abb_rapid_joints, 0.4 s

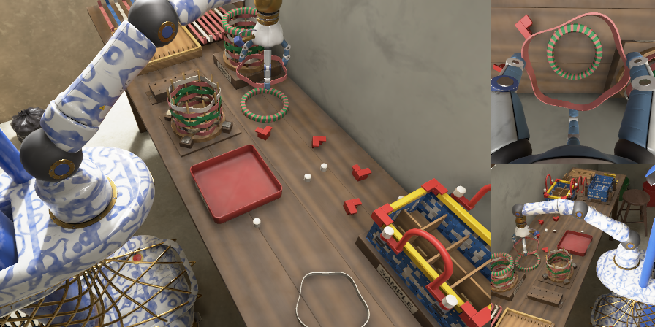R joints -11 51 5 48 -5 80 -45, 659 140 151, 2 0 -100, 50 87 1, 138, tips 0 -81 147, 75 44 144, -53 33 147. Torso joints 476. Base. Camera 195 -593 757, 29 56 -77, 88 -48 -1
MoveAbsJ [-11.2,51.3,5.2,47.9,-4.6,79.9,-44.9], vmax, fine, tool0;
g_MoveTo 137.6;
Set_thumb [0.0,-81.0,146.6];
Set_index [74.8,44.4,143.7];
Set_middle [-53.2,32.6,147.3];
Set_torso [475.6];
Set_base [0.0,0.0,0.0];

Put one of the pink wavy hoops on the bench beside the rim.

MoveAbsJ [-10.8,57.3,5.0,53.1,-5.2,68.1,-44.8], vmax, fine, tool0;
g_MoveTo 122.5;
Set_thumb [-1.0,-66.0,150.7];
Set_index [39.5,26.3,152.7];
Set_middle [-23.3,23.3,145.3];
Set_base [-0.2,0.0,0.0];
